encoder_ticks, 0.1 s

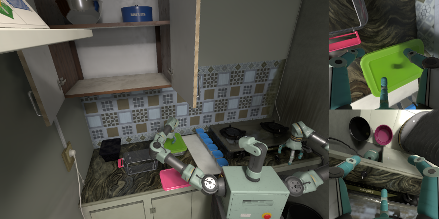R joints 138 77 -108 120 -120 141 81, 325 -400 1014, 0 0 -100, 0 100 0, 118, tips 0 -67 147, 58 34 146, -58 34 146. L joints 121 60 -109 90 -131 110 24, 549 469 996, 28 25 -93, 80 48 37, 99, tips 0 57 147, 50 -29 146, -50 -29 147. Torso joints 244. Base. Camera -636 398 1864, 90 6 -43, 4 -100 -4
3623,2919,816,3410,680,3652,2970,118,0,-67,147,58,34,146,-58,34,146,3424,2725,810,3068,557,3299,2316,99,0,57,147,50,-29,146,-50,-29,147,244,0,0,2048

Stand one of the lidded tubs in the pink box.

3623,2919,816,3410,680,3652,2970,118,0,-68,146,58,33,146,-58,33,146,3375,2648,852,3089,547,3254,2411,99,0,58,147,50,-29,146,-50,-28,147,244,0,0,2048
